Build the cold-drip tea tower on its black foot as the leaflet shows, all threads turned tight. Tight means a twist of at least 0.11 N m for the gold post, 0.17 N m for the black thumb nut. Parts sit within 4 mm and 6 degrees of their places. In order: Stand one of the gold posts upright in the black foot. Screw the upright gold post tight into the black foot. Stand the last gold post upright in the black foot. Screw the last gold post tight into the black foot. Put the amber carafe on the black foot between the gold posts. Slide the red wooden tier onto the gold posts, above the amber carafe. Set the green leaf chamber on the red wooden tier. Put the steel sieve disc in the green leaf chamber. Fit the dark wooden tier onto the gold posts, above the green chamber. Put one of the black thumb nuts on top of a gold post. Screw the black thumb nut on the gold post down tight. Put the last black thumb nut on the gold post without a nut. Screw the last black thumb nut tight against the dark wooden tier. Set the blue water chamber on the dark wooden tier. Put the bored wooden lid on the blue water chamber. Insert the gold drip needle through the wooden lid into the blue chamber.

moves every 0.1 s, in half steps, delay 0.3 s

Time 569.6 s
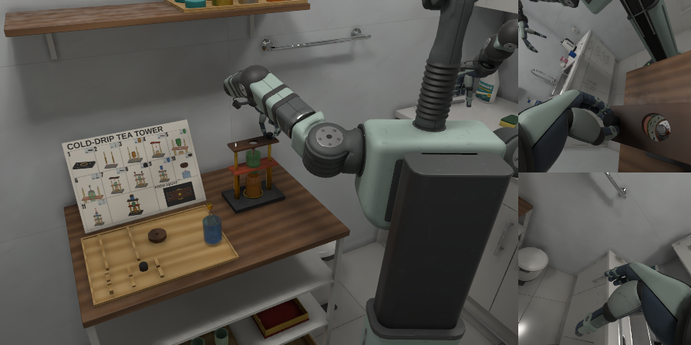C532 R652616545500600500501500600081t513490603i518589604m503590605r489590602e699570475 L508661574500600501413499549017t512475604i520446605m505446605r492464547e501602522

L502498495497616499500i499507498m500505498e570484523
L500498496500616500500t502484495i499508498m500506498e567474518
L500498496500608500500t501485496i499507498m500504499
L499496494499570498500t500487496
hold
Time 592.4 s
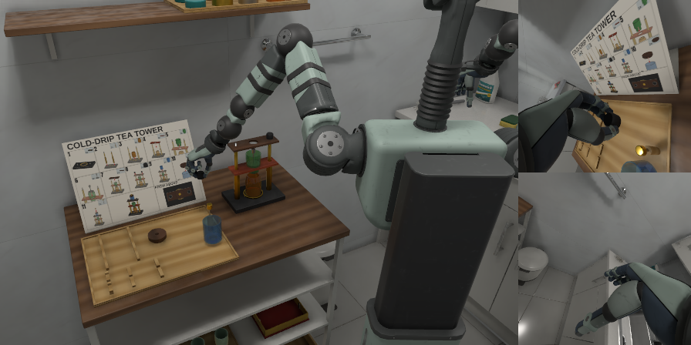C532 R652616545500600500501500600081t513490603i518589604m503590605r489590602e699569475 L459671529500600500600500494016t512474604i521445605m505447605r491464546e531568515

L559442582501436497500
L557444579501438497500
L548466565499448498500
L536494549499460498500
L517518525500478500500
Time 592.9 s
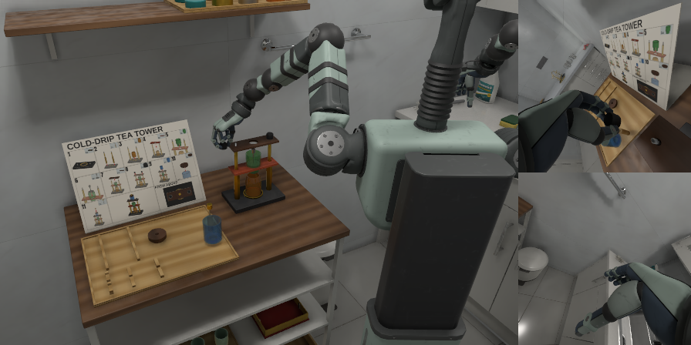C532 R652616545500600500501500600081t513490603i518589604m503590605r489590602e699569475 L475655551499600500587501550016t513474604i521444605m505447605r491464546e542571518

L505528506
L498520496
L497508495
hold
L501500497
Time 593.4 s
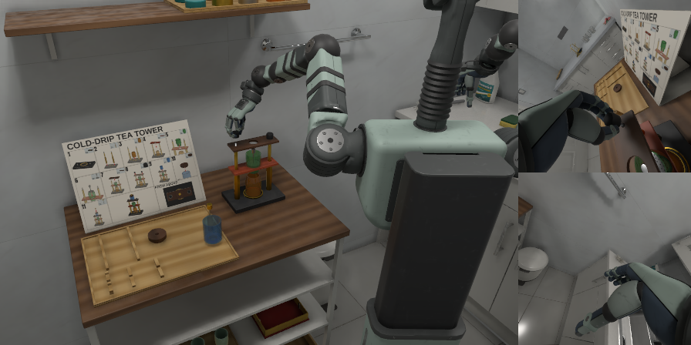C532 R652616545500600500501500600081t513490603i518589604m503590605r489590602e699570475 L481655560499600500572501570016t513474604i521444605m505447605r491464546e541577523

hold
hold
L498500496
hold
L498500496
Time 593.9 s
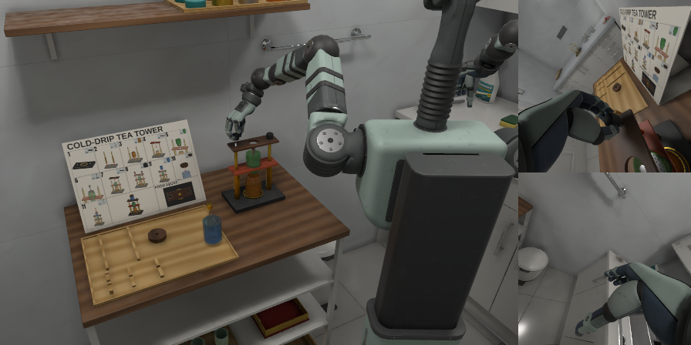C532 R652616545500600500501500600081t513490603i518589604m503590605r489590602e699569475 L481656560499600500572501569016t513474604i521444605m505447605r491464546e540578523

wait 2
L501504493501500502500
L504510489500500504500t503483494i497512496
L504512491
L502512495
L498512496
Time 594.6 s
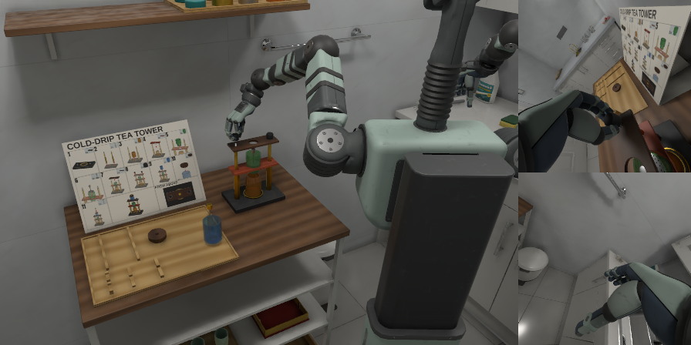C532 R652616545500600500501500600081t513490603i518589604m503590605r489590602e699569475 L481657559498600500572501569016t513474604i521444605m505447605r491464546e541578523

L499512498
L499510498
hold
Lt501483494m500506498
hold
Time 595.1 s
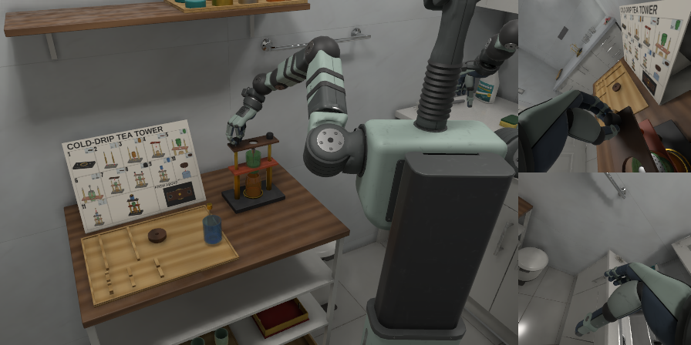C532 R652616545500600500501500600081t513490603i518589604m503590605r489590602e699569475 L481660558497600499572502569016t514474604i519444605m505448605r491464546e541579523

L501496497
hold
L501498497
L501500497498500501500
hold
L501502497
L501502497499524498500
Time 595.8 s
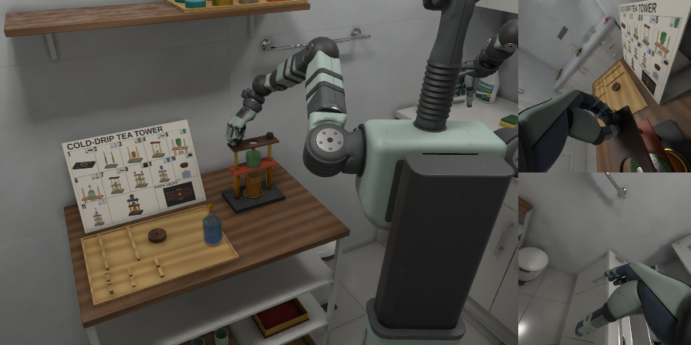C532 R652616545500600500501500600081t513490603i518589604m503590605r489590602e699569475 L481661558497600499572503569016t514474604i519444605m505448605r491464546e541579524

L500502496499564498500t500483495e540476482
L499502494500596500500
L501502493498608501500
L499502494498610501500
L497502495497608499500
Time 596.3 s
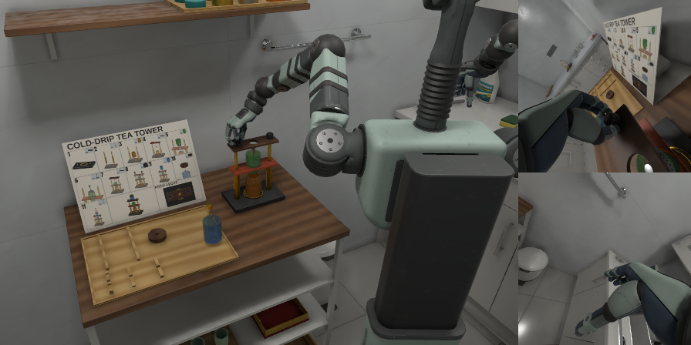C532 R652616545500600500501500600081t513490603i518589604m503590605r489590602e699569475 L481661558497600500589503546016t513474604i519444605m505448605r491464546e544577522

L497502495497608499500
L496502497498608501500
L496502497500608500500
L496502497499610498500
L496502497497610499500
